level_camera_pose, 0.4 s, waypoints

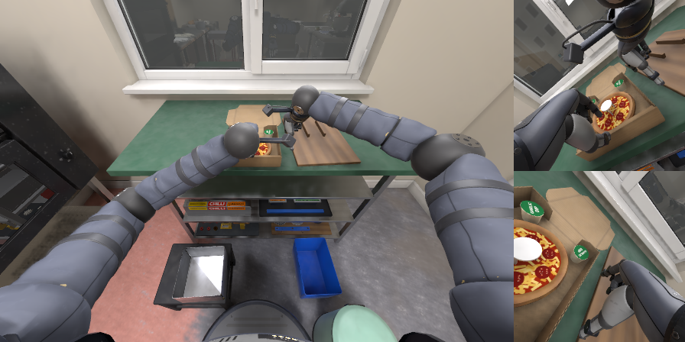R 126 393 562, 9 100 1, -7 0 100, 70, tips 15 -12 123, 16 102 125, 6 44 74, -10 40 66, -22 39 60. L -16 356 451, 0 94 34, 0 34 -94, 17, tips 15 -24 125, 15 -70 125, 6 -44 74, -10 -40 66, -22 -39 60. Base. Head 0 46. Camera 442, 0 72 70, 100 0 0
R531598391509600501493500600070t500500500i500500500m500500500r500500500l500500500 L496589363500594534500534406017t500500500i500500500m500500500r500500500l500500500 B500500500 E500500

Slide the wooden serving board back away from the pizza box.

R533606391508600501493500600070i500504498r500501500l501500500 Lm500500499r500500499l500500499 B500500501
